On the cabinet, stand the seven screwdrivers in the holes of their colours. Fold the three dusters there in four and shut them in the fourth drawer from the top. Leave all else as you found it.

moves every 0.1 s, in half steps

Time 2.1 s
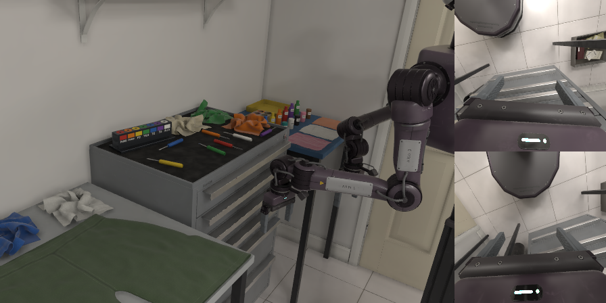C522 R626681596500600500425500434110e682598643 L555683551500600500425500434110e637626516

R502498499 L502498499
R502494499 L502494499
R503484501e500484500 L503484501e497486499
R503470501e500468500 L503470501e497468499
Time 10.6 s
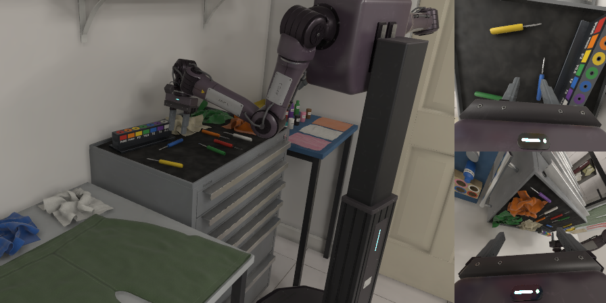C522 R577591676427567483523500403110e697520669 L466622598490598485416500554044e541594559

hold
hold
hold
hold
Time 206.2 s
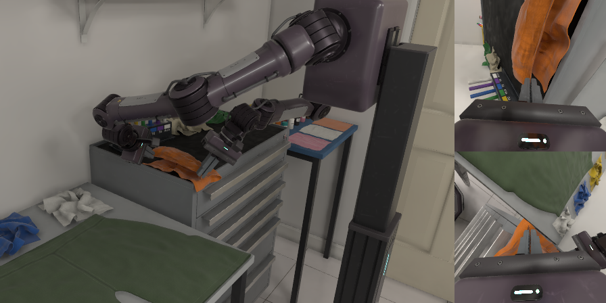C522 R490630531444582490421443479003e586589600 L449630565531562572478579443002e488557479

R506510485496502502500 L491508500507496501500
R508504489
R509500491497498499500
hold
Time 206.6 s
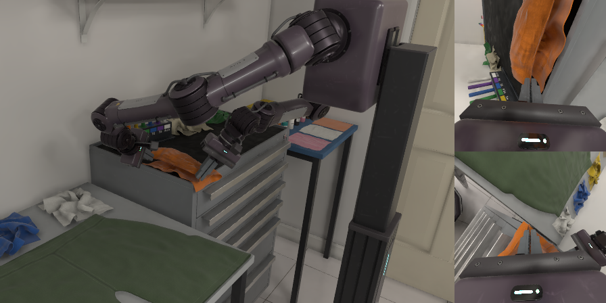C522 R489632530443581489421442481003e585589600 L448632564531560574479580444002e488558481

R512498493
hold
R511500494 L496496505
R505502493 L493498504
R502504492 L491500500
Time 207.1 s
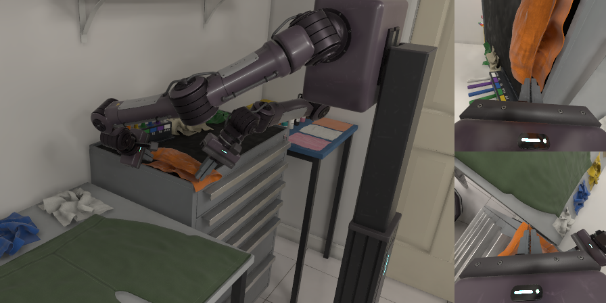C522 R488632530443581489421442481003e585589600 L448632564531560574479580444002e488558481

R501506493 L492500498
R502506495 L492500498
R502504495 L495500498504498503500
R503502496 L496498502
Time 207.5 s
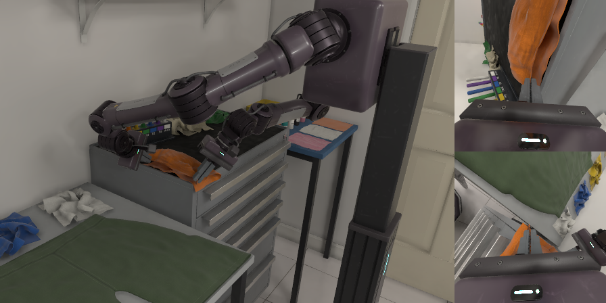C522 R487633530443582489421442481002e584589599 L447633562531559575479581445002e487557482

hold
hold
L501496502
hold
R503498501500500500500 L504496500500500500500
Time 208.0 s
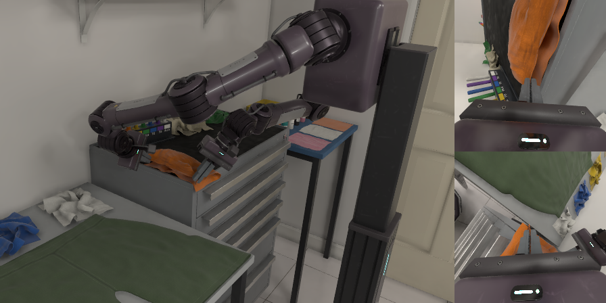C522 R487634530443582489421442481002e584589598 L446633562531559575479581445002e487557482

hold
hold
hold
R503498501500500500500 L504496500500500500500
hold
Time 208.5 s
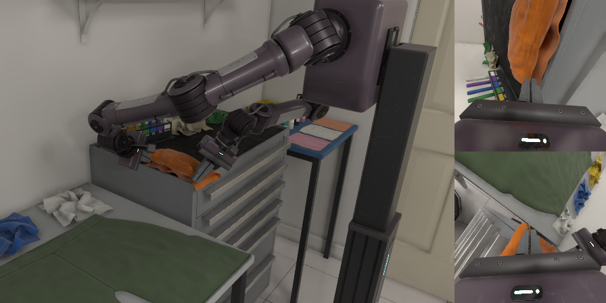C522 R486633530443582489421442481002e584589598 L447633562532559574479580444002e487557483

hold
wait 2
R504498500500500500512 L505498502501500502512
hold
R504498500
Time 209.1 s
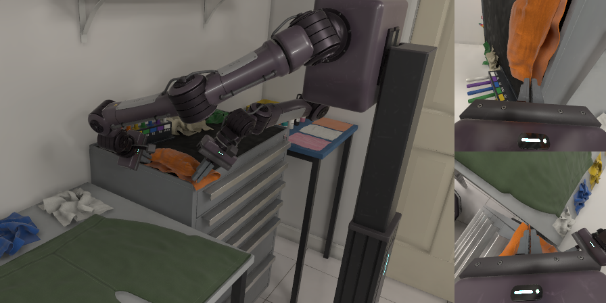C522 R486633530443582489421442481006e584589598 L447633562532559574478580445011e487557483

hold
hold
hold
hold
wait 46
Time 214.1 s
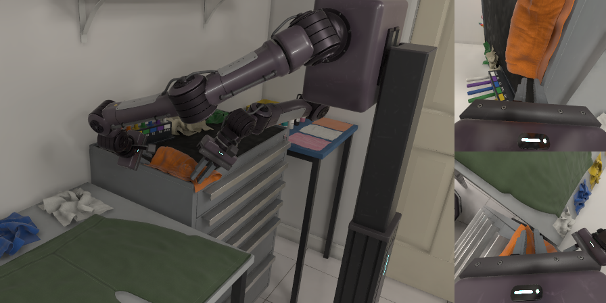C522 R486633530443582489421442481014e584589598 L447633562531559574479581445014e487557483

R513490499500498500500 L497492490501496502500
R526478497500496500500 L488486479502496504500
R535466501506494499500 L489476472497496504500
R538458511512492498500 L494466476491496505500
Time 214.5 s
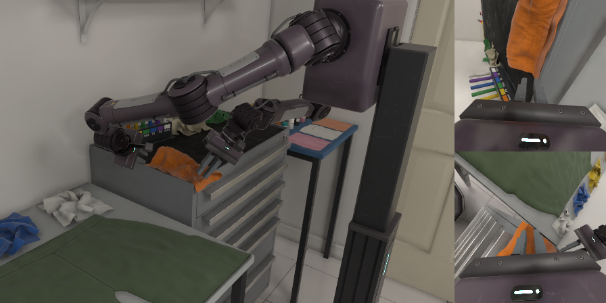C522 R491629530444582489421443478014e586590600 L444631558528560575478580444014e487556478

R536458516520490498500 L504462486483496507500
R533464518526486497500 L512462500478496510500
R528470521529484495500 L514462508477498513500
R524474523528484496500 L517466511480504513500
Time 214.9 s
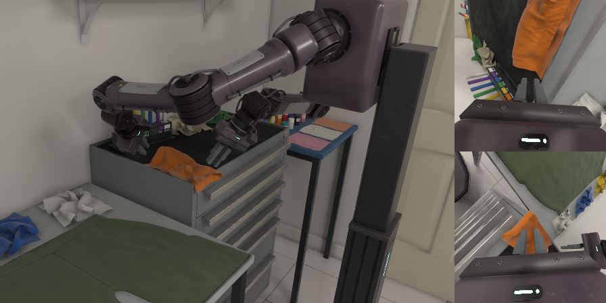C522 R498621534447585499423451460014e586589602 L445623557522572565475569432014e489553469

R516480521521486497500 L520476512485516515500
R509490520515488498500 L520486512489524517500
R505494518512490500500 L521492513492528518500
R503496519509492500500 L524494514494530517500
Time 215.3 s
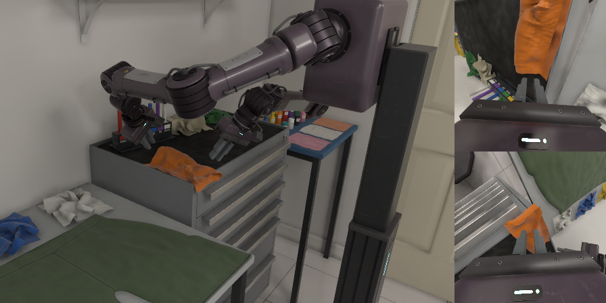C522 R500618539447585505427458447014e585588604 L449619560521581555455558432014e487551471

R504496516509492500500 L521494513495528516500
R504496516511492499500 L523494512495528516500
R503496519511490499500 L520494512494528517500e487482521
R503496519509490500500 L520496512494528517500e484476520
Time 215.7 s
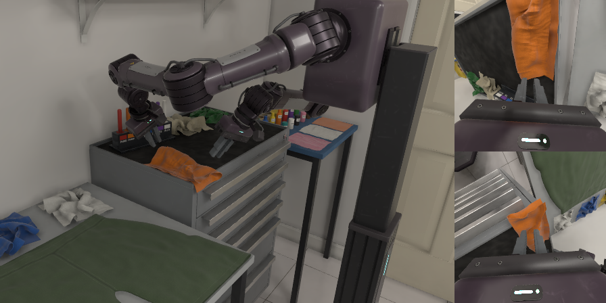C522 R500618543448585508431463437014e586588605 L453618563521586545432547443014e485548474

R503496519509492500500 L521494513494528517500e487482521
R502496517509492500500 L521494513494528517500e488488525
R502494517509492500500 L521494513495530516500e488484525
R504496516510490501500 L520494512494528517500e488478523
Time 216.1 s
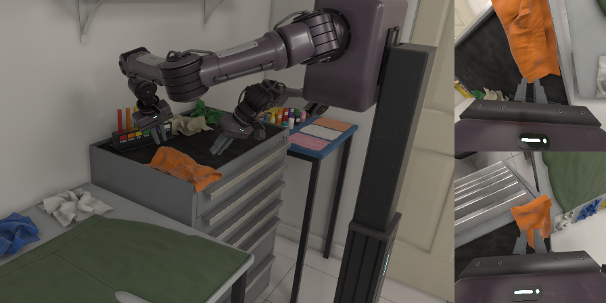C522 R500617547447584510435468431014e586588607 L457618566519591537416534459014e482544478

R504496516510490501500 L518494513494528517500
R503496519511492499500 L518494513495528516500
R503496519511492499500 L518494513494528517500e492484523
R504496516509492500500 L520494512494528517500e490478524
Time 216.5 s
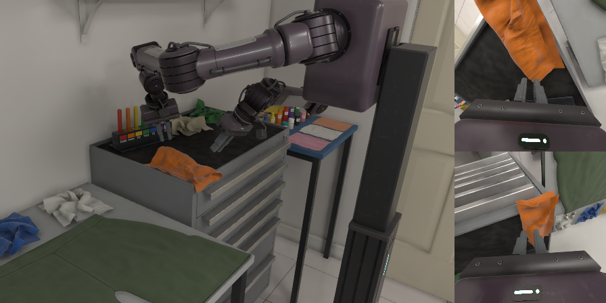C522 R500616550447584513440474425014e587587609 L460617568515594530406523475014e480540482

R504496516509490500500 L519492514494528517500e491480525
R503496519509490500500 L518494513493528516500e494486526
R503496519509492500500 L518494513494528517500
R502494517509492500500 L517494514495528516500
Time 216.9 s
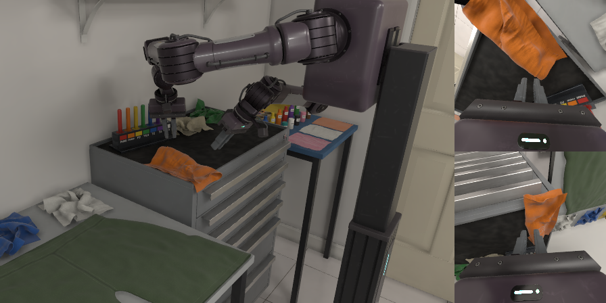C522 R500616554446583515445479419014e587587611 L464616571508597523401509496014e479537486

R503496514509492500500 L516494512496524514500
R504498511507494501500 L514496508495520512500
R503498510506496499500 L511496508496514509500
R502496508504498500500 L507496505498510505500
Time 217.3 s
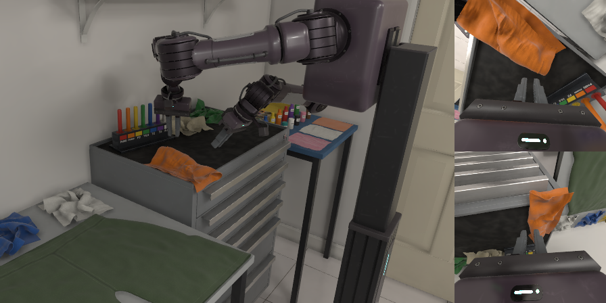C522 R500615557446582517449485415014e588586613 L466615574502598519401500511014e479536490

L506496503499506503500
L504498500
hold
hold
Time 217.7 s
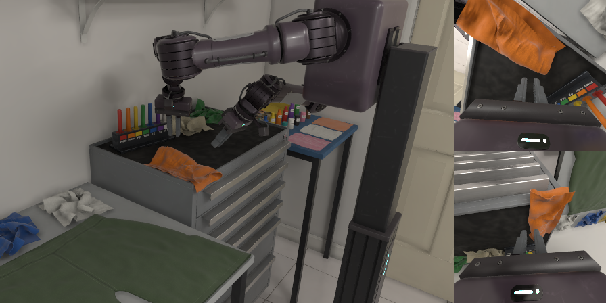C522 R500615557446582518450485415014e587586613 L466615574502598518401499514014e478536490

R498504501 L504502503498504501506
R494510501501500497500 L504508503496510502517
R489516504503500496500 L504514503495518503500
R484520504503502496500 L504520503494522501527
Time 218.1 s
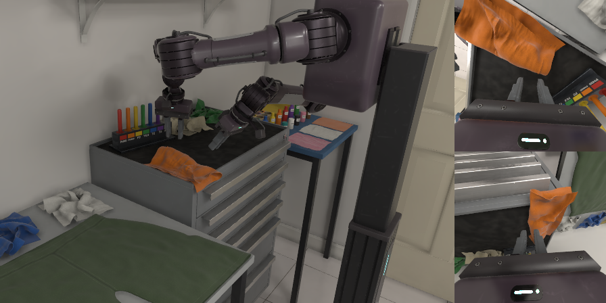C522 R498617557447583519449487415014e586586612 L466617574502599516402498522030e478536492

R481520503504502498500 L504520503494522501500
R481520503504502498500 L504520500492522502511
R481520503503502496500 L505520502492524502500
R483520502503500496500 L505522502492522502504
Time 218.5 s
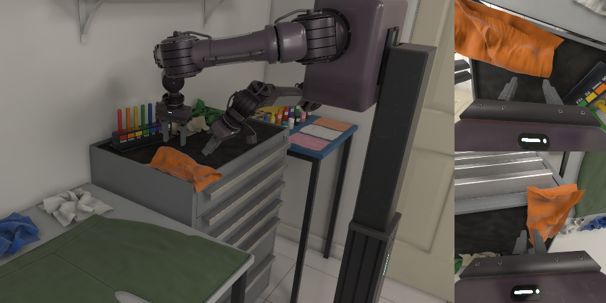C522 R493623558450584522447491415014e582585610 L466623575503600509409500541058e479537498

R486522503504500498500 L503522501495518503500
R492524502 L502526499496512502500
R496526500 L502528499498506501500
R499526498500500500500 L504530498
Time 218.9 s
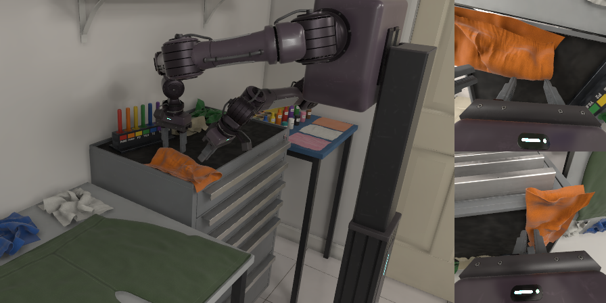C522 R490629558451584523447492415014e579583610 L466629574503600506412500548058e479538501

R502526499 L504530498
R502526499 L502528499
R500522500 L502524499
R502518499 L502520499
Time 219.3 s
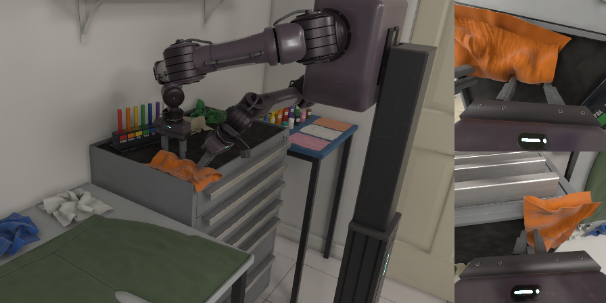C522 R490635558451584523447492415014e578582611 L466636574503600506412500548058e480541502

R503512501 L502514499
R503508501500500500497 L504510498
R503504501500500500493
R502500499500500500493
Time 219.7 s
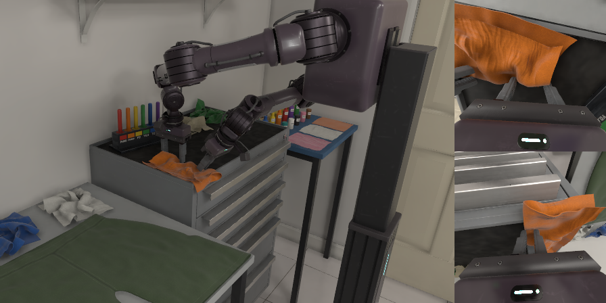C522 R490636558451584523447492415014e577582611 L466638574503600506412500548058e481543502

R503498501500500500493
R503498501500500500509
hold
hold
hold
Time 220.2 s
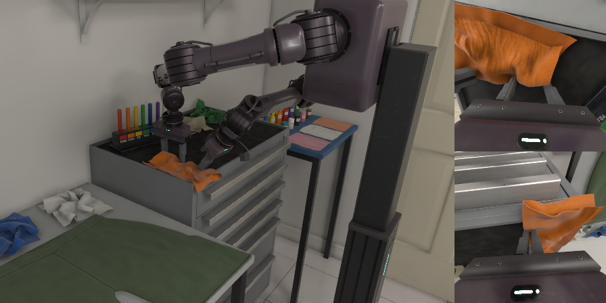C522 R490636558451584523447493416013e577582610 L466638574503600506412500548058e481543502

hold
hold
R504488500 L503488501
R504476500 L503478501
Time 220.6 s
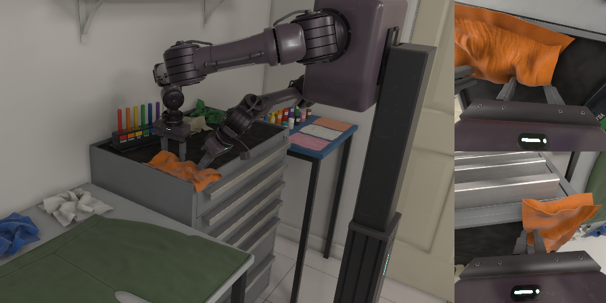C522 R490635558451584523447492415014e577582610 L466636574503600506412500548058e481542502

R503466501 L504466500
R503458501 L504458498e494474497
R503458501 L502456499e494476501
R503462501 L503460501e496484502
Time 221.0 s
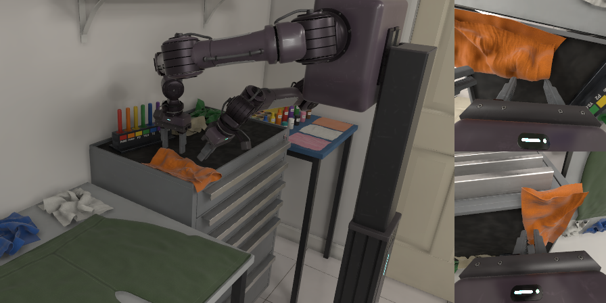C522 R490627558451584523447493415014e579583609 L466629574503600506412499548058e479538501

R503470501 L504470500e496482502
R503478501 L503478501e497484504
L503488501e499494507
R503496501 Le501500506
